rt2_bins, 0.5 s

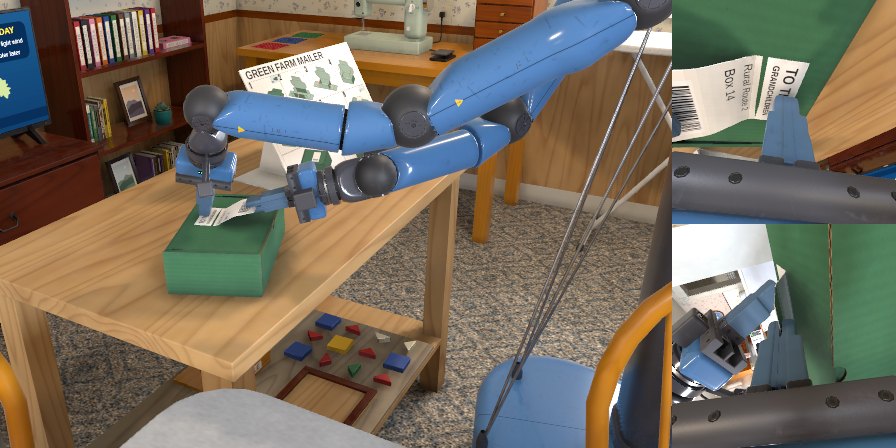R 664 254 866, 94 25 -24, -24 -4 -97, 0. L 755 263 857, 25 -33 -91, 96 22 18, 0. Base. Camera 247 1295 1343, 22 -88 -42, -97 -25 -1

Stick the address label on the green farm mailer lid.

0 120 127 131 128 128 128 221 128 128 128 128 128 128 248 128 128 128
